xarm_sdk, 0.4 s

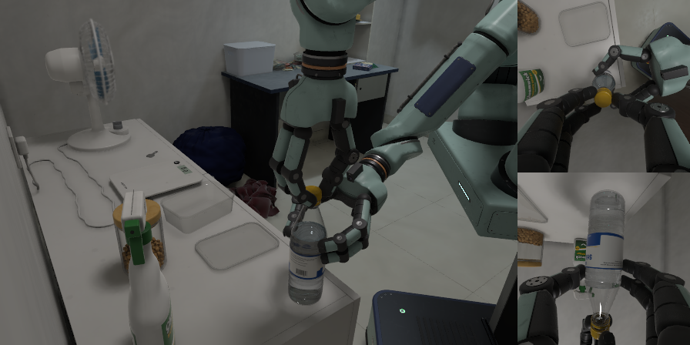R 516 427 124, 54 77 -34, -82 57 0, 53, tips 0 -39 176, 15 37 177, -15 36 177. L 519 433 222, 0 0 -100, -80 -60 0, 18, tips 0 23 176, 15 -20 178, -15 -15 177. Camera 511 961 510, 16 -88 -45, -98 -18 1
right.set_servo_cartesian([516.4, 427.1, 123.7, 179.3, 70.0, -125.7])
right.set_gripper_position(293)
right.move_thumb(0.0, -38.7, 176.1)
right.move_index(15.2, 36.6, 177.1)
right.move_middle(-15.2, 36.1, 177.3)
left.set_servo_cartesian([519.0, 433.5, 221.6, 179.8, -0.2, -52.9])
left.set_gripper_position(102)
left.move_thumb(0.0, 23.1, 176.1)
left.move_index(15.2, -20.0, 177.8)
left.move_middle(-15.2, -15.2, 177.4)

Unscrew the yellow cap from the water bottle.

right.set_servo_cartesian([516.4, 426.4, 123.4, 179.5, 70.1, -125.6])
right.set_gripper_position(211)
right.move_thumb(0.0, -8.8, 166.6)
right.move_index(15.2, 14.6, 171.7)
right.move_middle(-15.2, 13.7, 171.5)
left.set_servo_cartesian([517.6, 432.6, 223.5, 180.1, 0.0, -12.5])
left.set_gripper_position(18)
left.move_thumb(0.0, -4.3, 163.6)
left.move_index(15.2, 3.1, 167.8)
left.move_middle(-15.2, 3.8, 168.5)
